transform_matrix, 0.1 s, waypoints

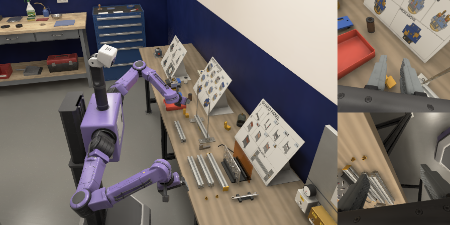R 417 -419 117, 32 29 -90, -94 -1 -34, 94. L 531 358 128, 51 66 -54, 79 -62 -1, 27. Base. Camera 365 -1338 1138, 2 84 -54, 100 -4 -2
right matrix: 0.112 -0.939 0.325 0.417 -0.958 -0.015 0.286 -0.419 -0.264 -0.343 -0.901 0.117; gripper: 0.094
left matrix: 0.338 0.788 0.514 0.531 0.423 -0.615 0.665 0.358 0.840 -0.007 -0.542 0.128; gripper: 0.027
base: 0.000 0.000 0.000

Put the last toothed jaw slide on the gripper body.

right matrix: 0.111 -0.940 0.324 0.417 -0.958 -0.015 0.286 -0.419 -0.264 -0.342 -0.902 0.117
left matrix: 0.390 0.715 0.580 0.548 0.392 -0.699 0.598 0.267 0.833 -0.006 -0.553 0.118
base: 0.000 0.000 -0.001
